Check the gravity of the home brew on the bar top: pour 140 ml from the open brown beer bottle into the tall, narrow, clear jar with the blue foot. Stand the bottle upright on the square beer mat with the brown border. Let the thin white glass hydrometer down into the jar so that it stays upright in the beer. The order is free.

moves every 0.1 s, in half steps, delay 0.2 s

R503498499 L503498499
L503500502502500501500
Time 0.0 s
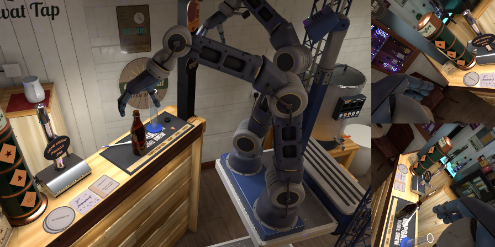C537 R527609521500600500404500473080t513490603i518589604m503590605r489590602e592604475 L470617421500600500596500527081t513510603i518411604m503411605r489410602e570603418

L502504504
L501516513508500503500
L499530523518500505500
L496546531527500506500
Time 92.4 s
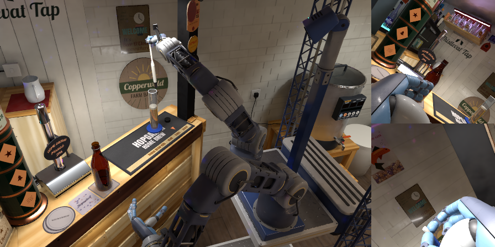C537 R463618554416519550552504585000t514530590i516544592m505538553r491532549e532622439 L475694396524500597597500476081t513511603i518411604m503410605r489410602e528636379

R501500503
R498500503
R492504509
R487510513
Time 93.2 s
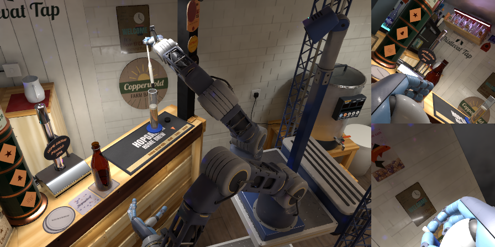C537 R459620556416519550552504585000t514530590i516544592m505538553r491532549e528622441 L475694396524500597597500476081t513511603i518411604m503410605r489410602e528636379

R504538501
R508546498502500501500
R511558495502500504500
R513568494504500505500
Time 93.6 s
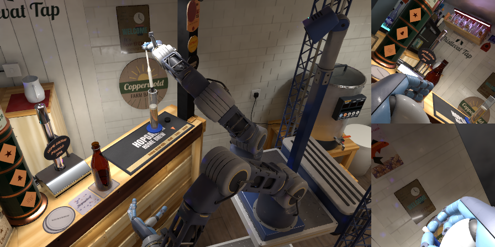C537 R459627557416519550552504585000t514530590i516544592m505538553r491532549e526624441 L475694396524500597597500476081t513511603i518411604m503410605r489410602e528636379

R517574492503500507500
R520578492504500508500
R520580492504500508500
R519582493504500508500
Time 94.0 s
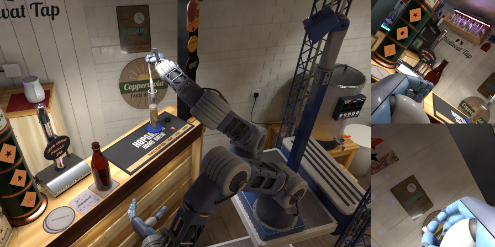C537 R461642555415514551552504585000t514530590i516544592m505538553r491532549e523629437 L475694396524500597597500476081t513511603i518411604m503410605r489410602e528636379

R515582496503500507500
R513580499504500505500e461546490
R510574499502502504500e460548492
R508564498501500503500e466540497
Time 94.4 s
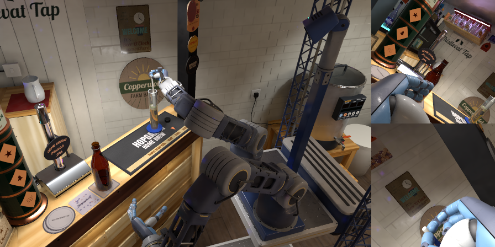C537 R464660554414508551552504586000t514530590i516544592m505538553r491532549e518636434 L475694396524500597597500476081t513511603i518411604m503410605r489410602e528636379

R506548499501500503500e477528499
R504536501e483522500
R504528501
R503522499
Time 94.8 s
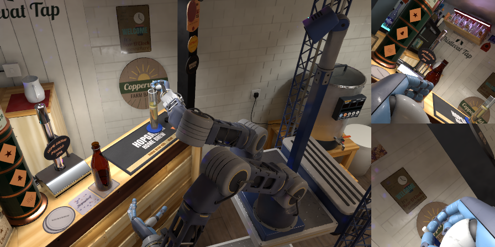C537 R465672553414505552552504585000t514530590i516544592m505538553r491532549e510644433 L475695396524500597597500476081t513511603i518411604m503410605r489410602e528636378

R502514501
R502506501
R502502501
hold
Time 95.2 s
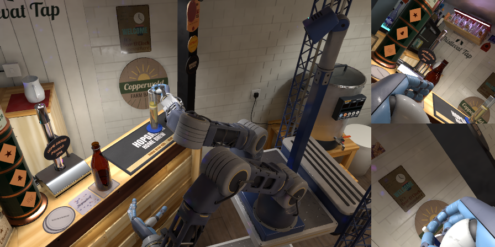C537 R465677553415505552552504585000t514530590i516544592m505538553r491532549e508647433 L475694396524500597597500476081t513511603i518411604m503410605r489410602e528636379

hold
hold
hold
hold
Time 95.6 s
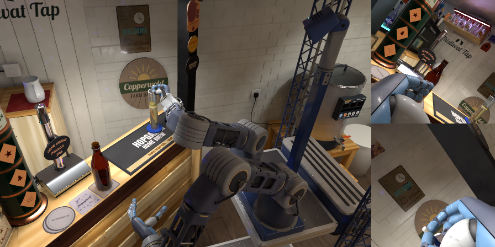C537 R465677553415505552552504585000t514530590i516544592m505538553r491532549e508647433 L475694396524500597597500476081t513511603i518411604m503410605r489410602e528636379

hold
hold
hold
hold
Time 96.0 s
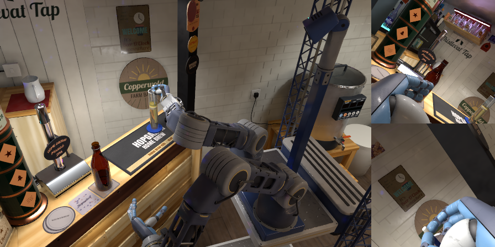C537 R465677553415505552552504585000t514530590i516544592m505538553r491532549e508647433 L475694396524500597597500476081t513511603i518411604m503410605r489410602e528636379

hold
hold
hold
hold
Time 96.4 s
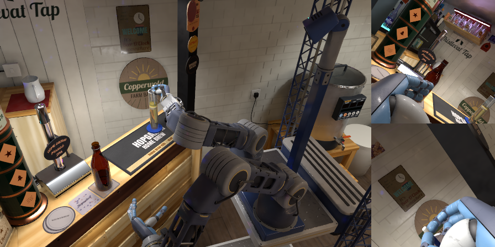C537 R465677553415505552552504585000t514530590i516544592m505538553r491532549e508647433 L475694396524500597597500476081t513511603i518411604m503410605r489410602e528636379

hold
hold
hold
hold
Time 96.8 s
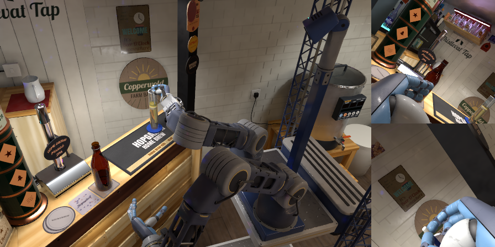C537 R465677553415505552552504585000t514530590i516544592m505538553r491532549e508647433 L475694396524500597597500476081t513511603i518411604m503410605r489410602e528636379

hold
hold
hold
hold
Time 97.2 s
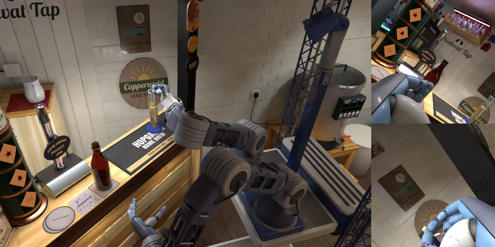C537 R465677553415505552552504585000t514530590i516544592m505538553r491532549e508647433 L475694396524500597597500476081t513511603i518411604m503410605r489410602e528636379

hold
hold
hold
hold
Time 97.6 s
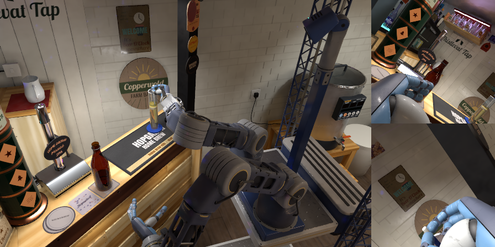C537 R465677553415505552552504585000t514530590i516544592m505538553r491532549e508647433 L475694396524500597597500476081t513511603i518411604m503410605r489410602e528636379

hold
hold
hold
hold
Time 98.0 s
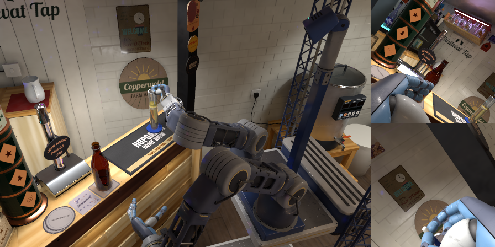C537 R465677553415505552552504585000t514530590i516544592m505538553r491532549e508647433 L475694396524500597597500476081t513511603i518411604m503410605r489410602e528636379

hold
hold
hold
hold
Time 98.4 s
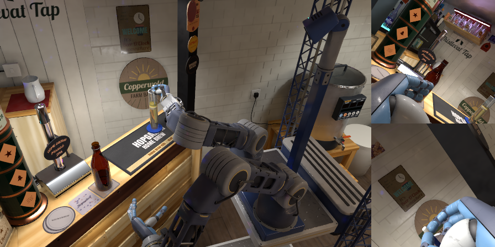C537 R465677553415505552552504585000t514530590i516544592m505538553r491532549e508647433 L475694396524500597597500476081t513511603i518411604m503410605r489410602e528636379

hold
hold
hold
hold
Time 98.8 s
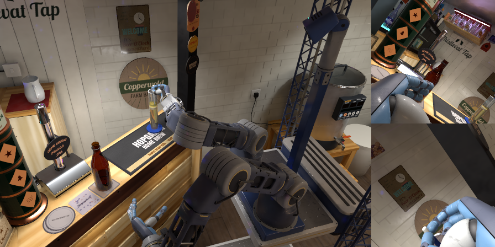C537 R465677553415505552552504585000t514530590i516544592m505538553r491532549e508647433 L475694396524500597597500476081t513511603i518411604m503410605r489410602e528636379

Rt500502499i500498499
Rt500499500i500501500
Rt500497500i500502500
Rt500495500i499505500
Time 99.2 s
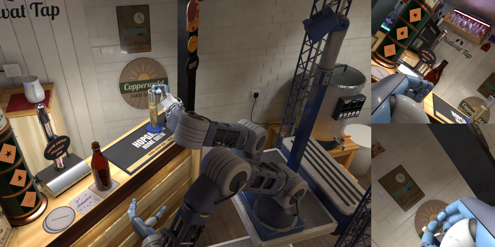C537 R465677553415505552552504585000t514530590i516544592m505538553r491532549e508647433 L475694396524500597597500476081t513511603i518411604m503410605r489410602e528636379

Rt499489500i498514500m500499503r500500502
Rt499491501i498513500m500500505r500501504
Rt500495500m500500505
Rm500500505r500501504
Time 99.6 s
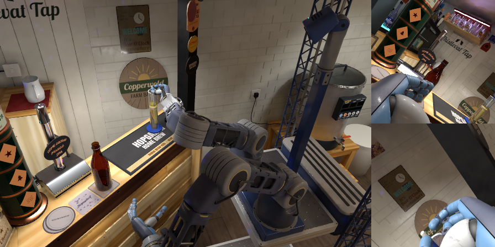C537 R465677553415505552552504585010t514522590i515553592m505537554r491532550e508647433 L475694396524500597597500476081t513511603i518411604m503410605r489410602e528636379

Rm500500504r500501503
Rm500499504
hold
hold
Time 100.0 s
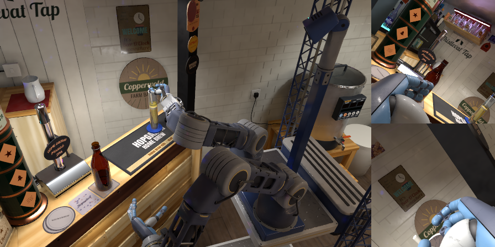C537 R465677553415505552552504585016t514519590i514559592m505537560r491533555e508647433 L475694396524500597597500476081t513511603i518411604m503410605r489410602e528636379

hold
R503496502t499494500i499506499
R503490502t499487505i499516507
R503478502t499483510i499517510
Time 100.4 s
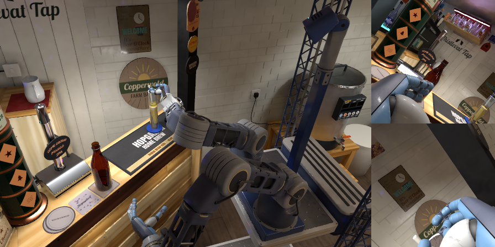C537 R465677553415505552552504585016t514519590i514559592m505536562r491534555e508647433 L475694396524500597597500476081t513511603i518411604m503410605r489410602e528636379

R503464499t499485510
R506448494i500506504
R509436489
R516426480
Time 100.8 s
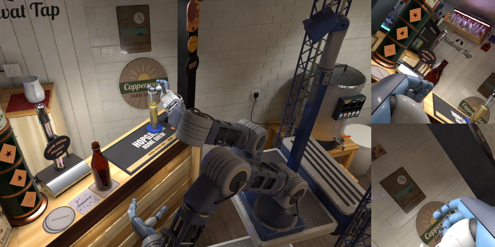C537 R465671553415505552552504585043t513501600i513577601m505536562r491534555e510644433 L475694396524500597597500476081t513511603i518411604m503410605r489410602e528636379

R521424473
R522430471
R519442475
R514462483
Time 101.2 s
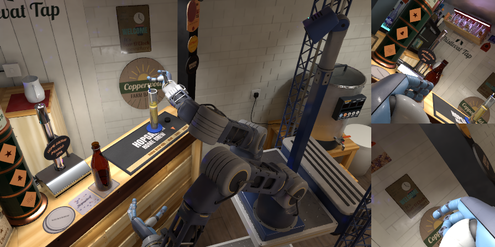C537 R468656548414506552552504585046t513499602i513579603m505536562r491534555e521637429 L475694396524500597597500476081t513511603i518411604m503410605r489410602e528636379

R508480491
hold
hold
hold
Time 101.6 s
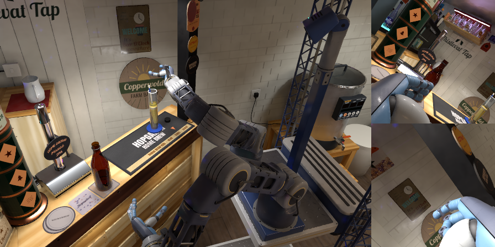C537 R471649545415505552552504585046t513499602i513579603m505536562r491534555e528636425 L475694396524500597597500476081t513511603i518411604m503410605r489410602e528636379

hold
hold
hold
hold
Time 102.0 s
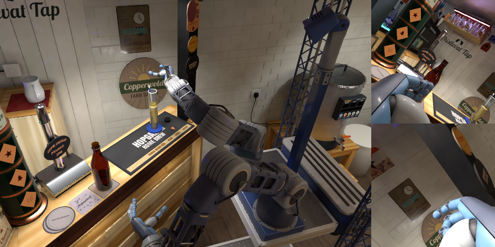C537 R471649545415505552552504585046t513499602i513579603m505536562r491534555e528636425 L475694396524500597597500476081t513511603i518411604m503410605r489410602e528636379

hold
hold
hold
hold
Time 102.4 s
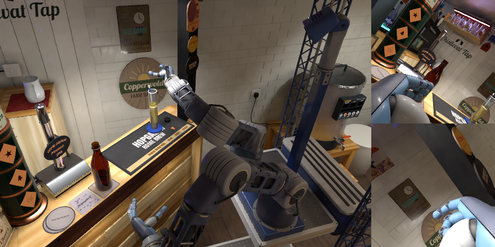C537 R471649545415505552552504585046t513499602i513579603m505536562r491534555e528636425 L475694396524500597597500476081t513511603i518411604m503410605r489410602e528636379

hold
hold
hold
hold
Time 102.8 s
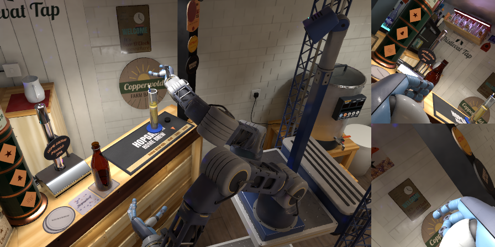C537 R471649545415505552552504585046t513499602i513579603m505536562r491534555e528636425 L475694396524500597597500476081t513511603i518411604m503410605r489410602e528636379

hold
hold
hold
hold
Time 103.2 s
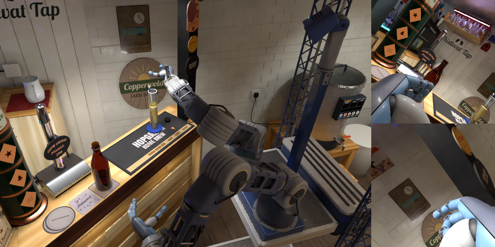C537 R471649545415505552552504585046t513499602i513579603m505536562r491534555e528636425 L475694396524500597597500476081t513511603i518411604m503410605r489410602e528636379

hold
hold
hold
hold
